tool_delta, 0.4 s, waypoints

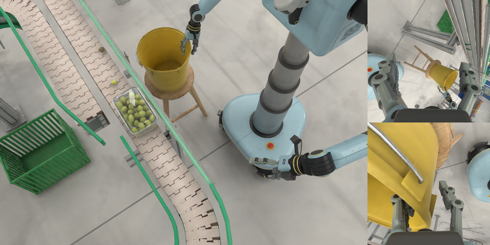R -64 1415 1044, -24 93 -29, 96 27 10, 40. L 210 1154 336, -65 74 17, -72 -67 19, 104. Camera 2064, -5 91 41, 100 6 0

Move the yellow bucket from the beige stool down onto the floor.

R500501500500500500460 L500500500
